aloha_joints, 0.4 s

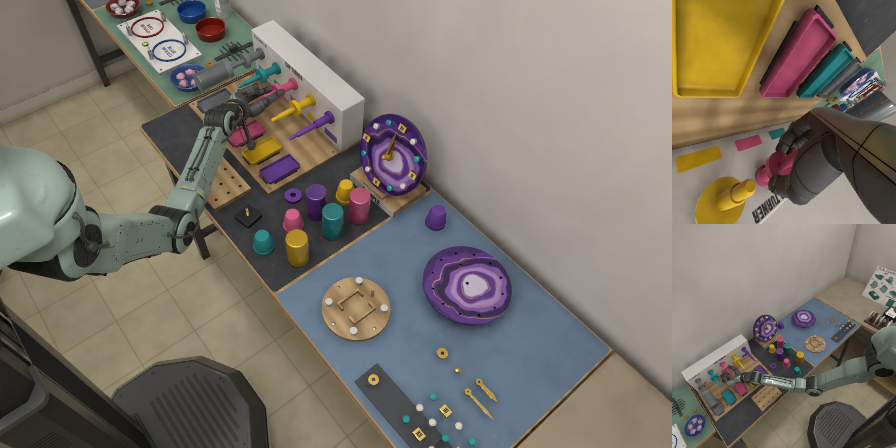R joints -38 31 67 -12 -29 -106, 770 452 113, 100 0 -1, -1 82 -57, 37, tips 19 26 148, 31 82 150, 8 82 149, -14 51 67. Torso joints 604. Base. Camera 132 -614 1210, 36 44 -82, 78 -63 1
[-0.664, 0.546, 1.168, -0.207, -0.512, -1.855, 0.32, 0.019, 0.026, 0.148, 0.031, 0.082, 0.150, 0.008, 0.082, 0.149, -0.014, 0.051, 0.067, 0.604, 0.000, 0.000, 0.000]

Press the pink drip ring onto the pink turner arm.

[-0.665, 0.541, 1.176, -0.217, -0.515, -1.847, 0.34, 0.019, 0.025, 0.148, 0.031, 0.084, 0.150, 0.008, 0.083, 0.149, -0.014, 0.051, 0.067, 0.604, 0.000, 0.000, 0.001]
